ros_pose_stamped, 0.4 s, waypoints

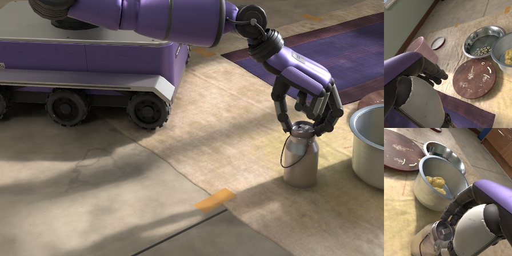R 746 -487 177, 1 0 -100, 100 0 1, 53, tips 27 42 217, 42 120 219, 11 123 218, -17 75 98, -39 74 89. L 774 -34 445, 0 0 -100, -100 0 0, 168, tips 26 18 216, 37 -182 218, 7 -183 219, -22 -184 213, -49 -181 180. Camera 676 -2007 1014, -13 86 -49, 99 14 -3
right_pose: {position: {x: 0.7463, y: -0.4868, z: 0.1772}, orientation: {x: 0.707, y: 0.707, z: 0.006, w: 0.004}}
right_gripper: {position: 0.0535}
right_thumb: {thumb_x: 0.0269, thumb_y: 0.0418, thumb_z: 0.2173}
right_index: {index_x: 0.0415, index_y: 0.1204, index_z: 0.2187}
right_middle: {middle_x: 0.0109, middle_y: 0.1225, middle_z: 0.2178}
right_ring: {ring_x: -0.0174, ring_y: 0.0755, ring_z: 0.0976}
right_little: {little_x: -0.0388, little_y: 0.0737, little_z: 0.0891}
left_pose: {position: {x: 0.7737, y: -0.0339, z: 0.4455}, orientation: {x: 0.707, y: -0.707, z: 0.000, w: 0.001}}
left_gripper: {position: 0.1680}
left_thumb: {thumb_x: 0.0263, thumb_y: 0.0185, thumb_z: 0.2162}
left_index: {index_x: 0.0369, index_y: -0.1823, index_z: 0.2183}
left_middle: {middle_x: 0.0070, middle_y: -0.1829, middle_z: 0.2193}
left_ring: {ring_x: -0.0219, ring_y: -0.1839, ring_z: 0.2128}
left_little: {little_x: -0.0490, little_y: -0.1808, little_z: 0.1800}

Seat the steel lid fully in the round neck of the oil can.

right_pose: {position: {x: 0.7427, y: -0.4866, z: 0.1727}, orientation: {x: 0.707, y: 0.708, z: 0.001, w: 0.000}}
right_gripper: {position: 0.0389}
right_thumb: {thumb_x: 0.0299, thumb_y: 0.0783, thumb_z: 0.2073}
right_index: {index_x: 0.0391, index_y: 0.1035, index_z: 0.2150}
right_middle: {middle_x: 0.0107, middle_y: 0.1062, middle_z: 0.2136}
right_ring: {ring_x: -0.0177, ring_y: 0.0760, ring_z: 0.0971}
right_little: {little_x: -0.0379, little_y: 0.0728, little_z: 0.0892}
left_pose: {position: {x: 0.7743, y: -0.0342, z: 0.4450}, orientation: {x: 0.707, y: -0.707, z: 0.000, w: 0.001}}
